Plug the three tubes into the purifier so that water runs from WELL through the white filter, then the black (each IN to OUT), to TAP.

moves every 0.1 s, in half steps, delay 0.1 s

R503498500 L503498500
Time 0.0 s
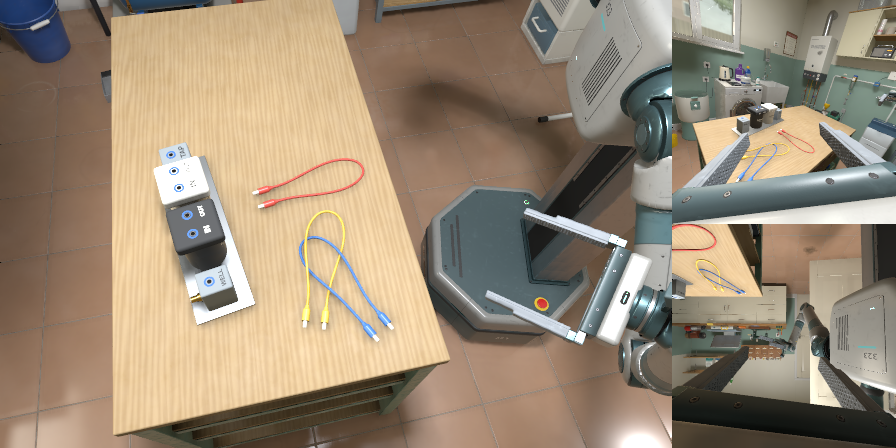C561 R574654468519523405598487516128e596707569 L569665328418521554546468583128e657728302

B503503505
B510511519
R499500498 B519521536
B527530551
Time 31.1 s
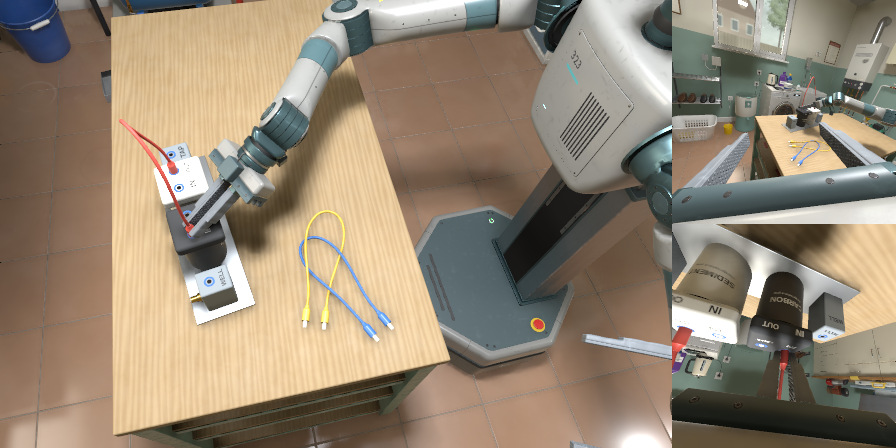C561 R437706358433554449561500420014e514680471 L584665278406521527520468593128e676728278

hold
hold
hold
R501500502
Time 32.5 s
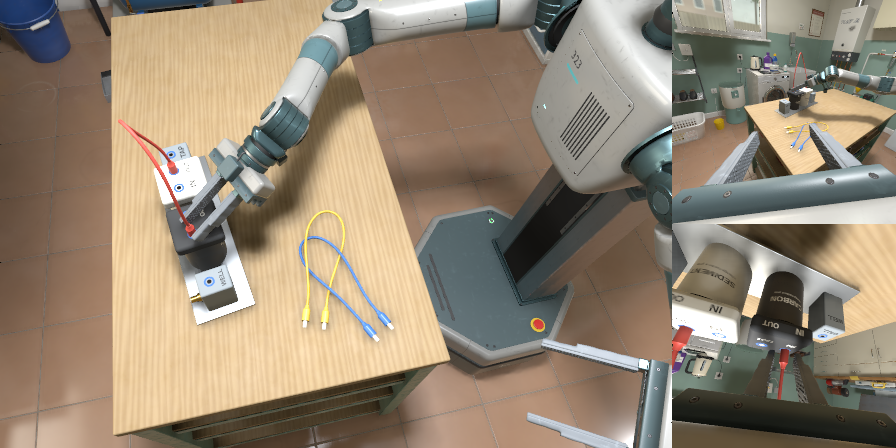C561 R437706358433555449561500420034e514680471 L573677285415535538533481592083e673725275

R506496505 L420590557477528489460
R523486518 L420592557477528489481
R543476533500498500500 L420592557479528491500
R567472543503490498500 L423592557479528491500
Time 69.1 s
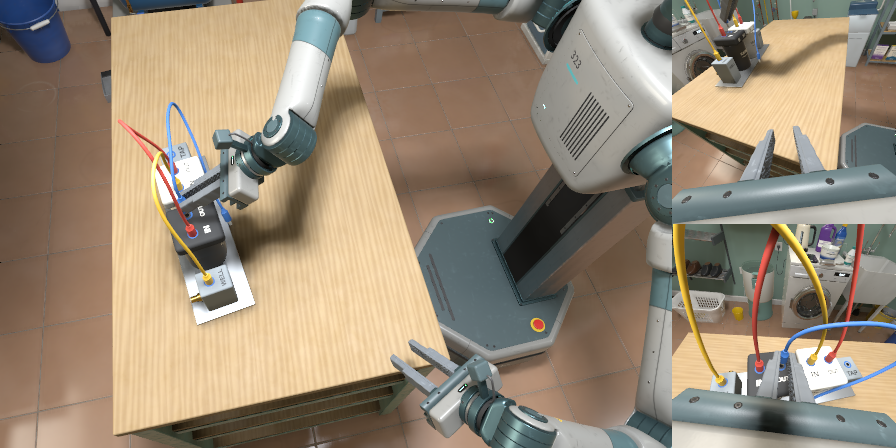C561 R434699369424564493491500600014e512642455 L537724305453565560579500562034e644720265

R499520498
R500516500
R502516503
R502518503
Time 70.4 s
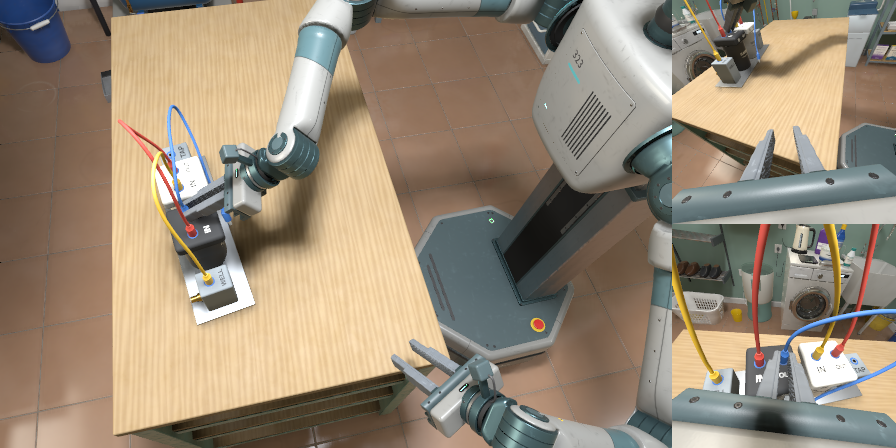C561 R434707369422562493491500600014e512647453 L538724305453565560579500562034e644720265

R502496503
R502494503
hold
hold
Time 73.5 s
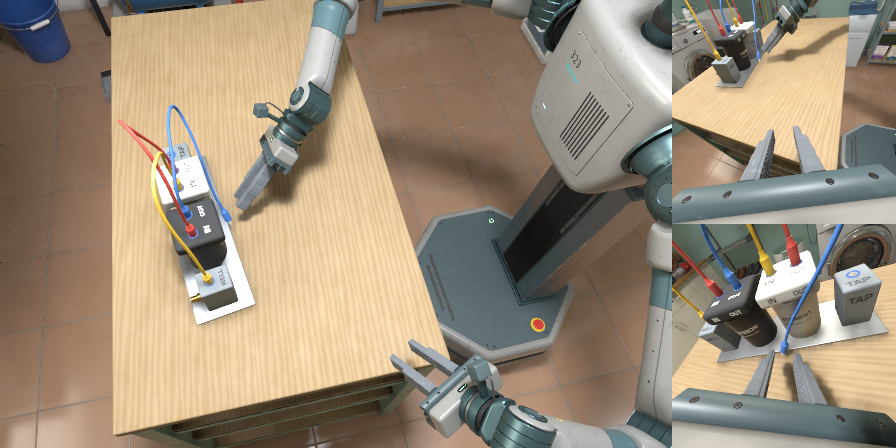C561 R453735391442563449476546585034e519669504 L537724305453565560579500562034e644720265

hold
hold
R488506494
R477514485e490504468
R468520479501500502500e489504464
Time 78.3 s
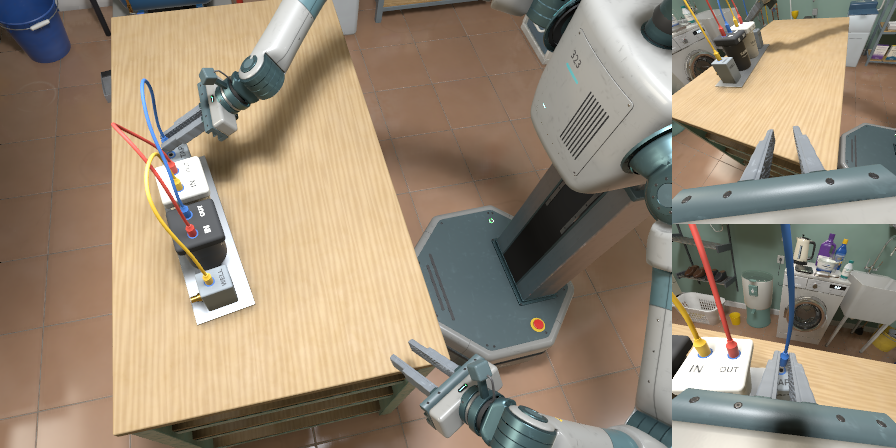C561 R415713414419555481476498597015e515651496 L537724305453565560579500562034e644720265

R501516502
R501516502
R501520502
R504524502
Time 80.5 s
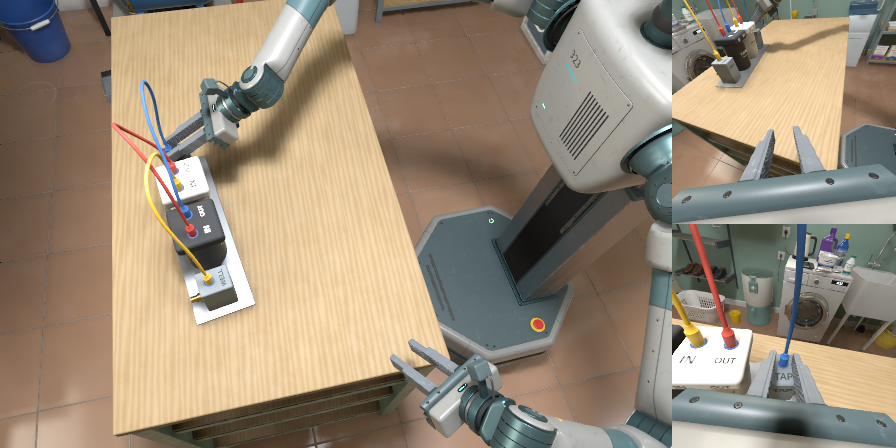C561 R415718414419556481476499597035e515655495 L537724305453565560579500562034e645720265

hold
hold
hold
hold
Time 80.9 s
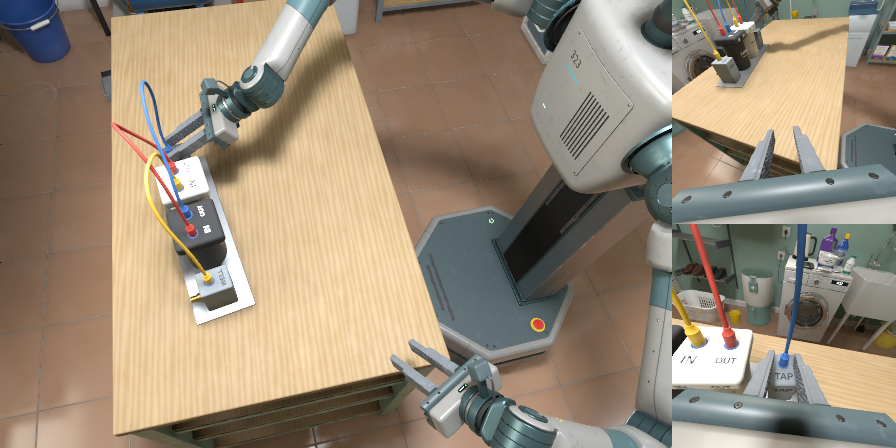C561 R415719414420556481476499597035e515655495 L537724305453565560579500562034e644720265

R529486509
R558474515
R585456523
R597446527500500497500e521458557
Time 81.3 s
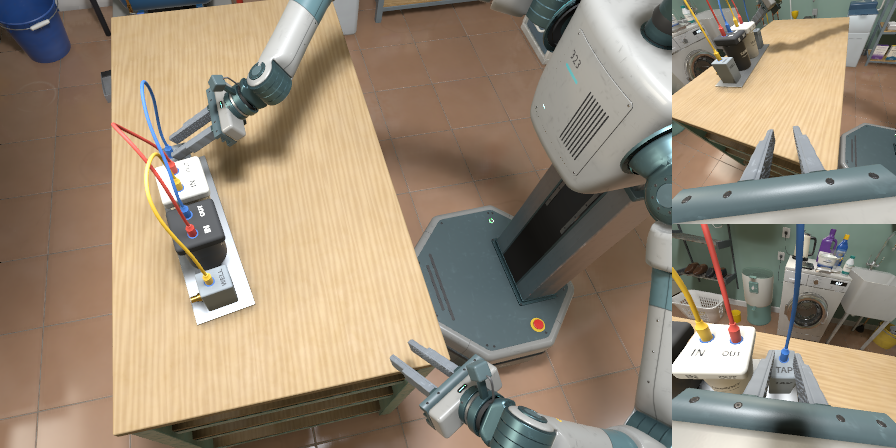C561 R420716415419556481476499597035e516654498 L537724305453565560579500562034e644720265

R605436526501500494500
R607434527501500492540
R605444526502500489540
R599462525501500487540
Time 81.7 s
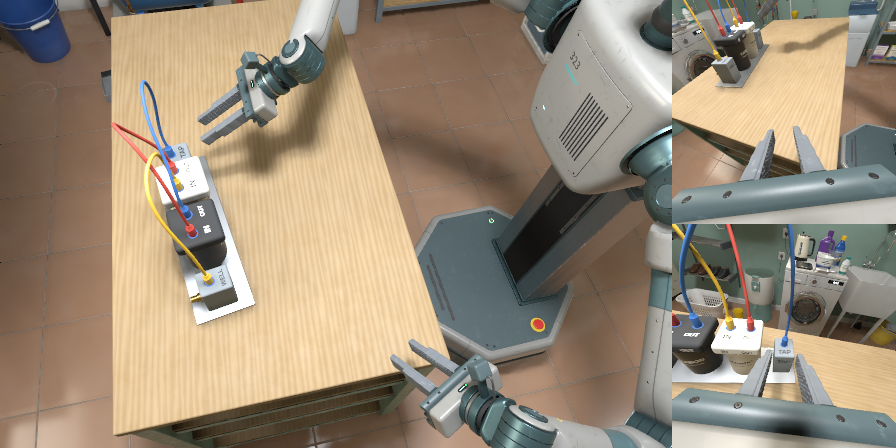C561 R438706420421558481476499597058e520646509 L537724305453565560579500562034e644720265

R585488523501502487540
R567510519502502489540
R543514511501502492515
hold
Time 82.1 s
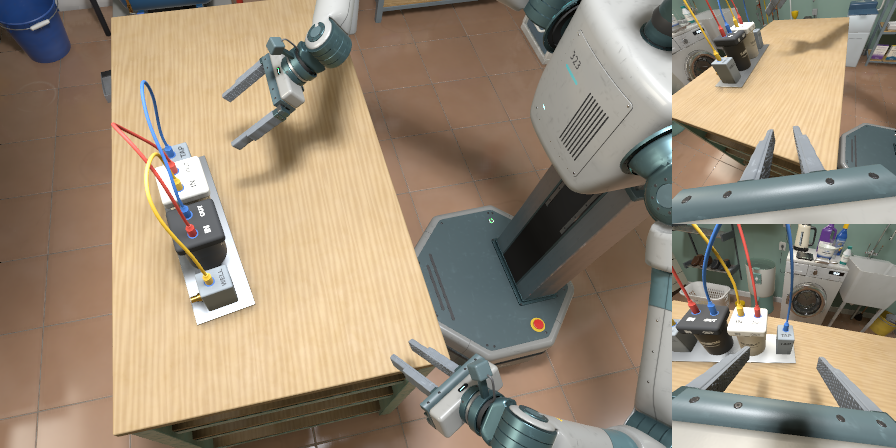C561 R452704423425563482477500597128e523642515 L537724305453565560579500562034e644720265

hold
hold
hold
hold
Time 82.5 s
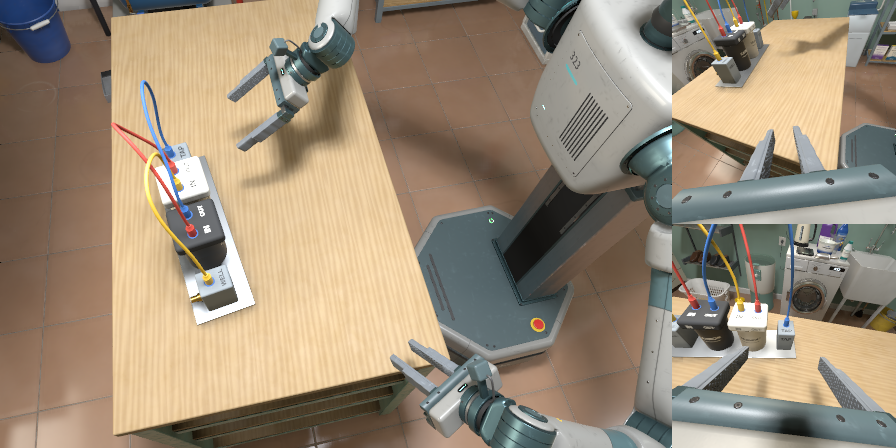C561 R453705423426565482477500597128e524642516 L537724305453565560579500562034e644720265

hold
hold
hold
hold
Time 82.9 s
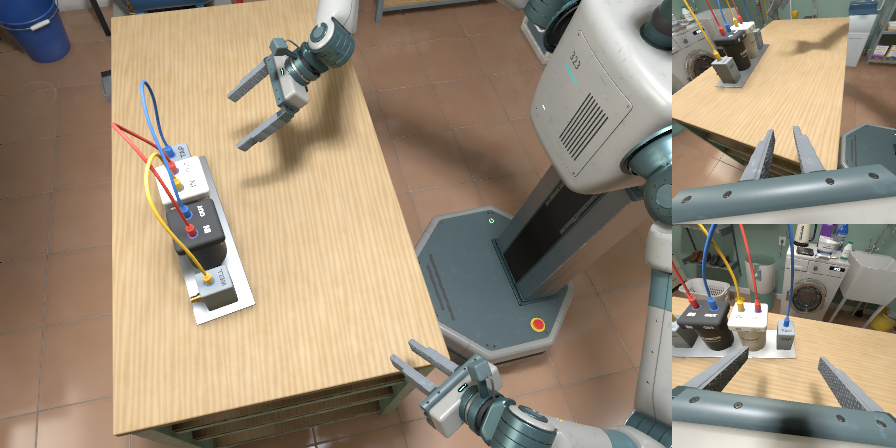C561 R453705423426565482477500597128e524642516 L537724305453565560579500562034e644720265

hold
hold
hold
hold
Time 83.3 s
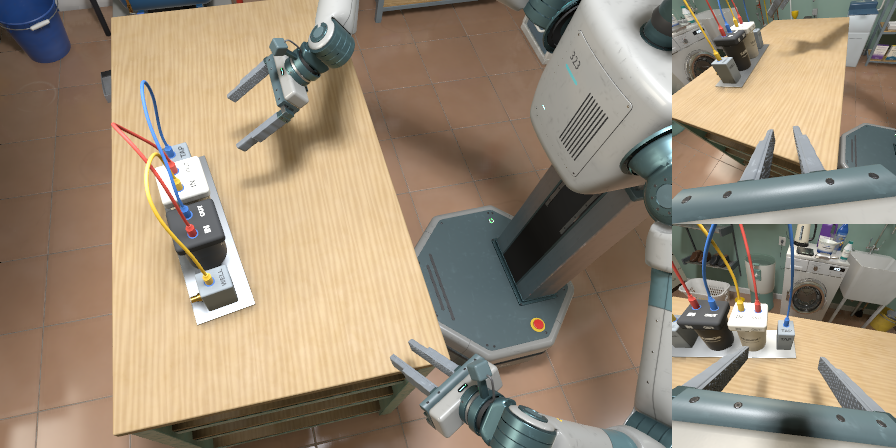C561 R453705423426565482477500597128e524642516 L537724305453565560579500562034e644720265

done
